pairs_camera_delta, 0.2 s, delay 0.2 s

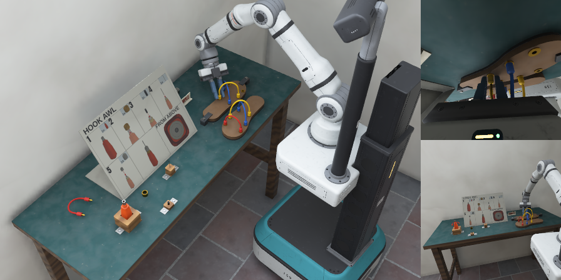R 37 -183 2141, 26 95 18, 92 -30 25, 17. Base. Camera 1486, -2 -68 -73

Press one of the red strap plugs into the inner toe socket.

position x=+0 y=-1 z=+0 rotation rx=+0.2 ry=+0.0 rz=+0.0 grip=+10
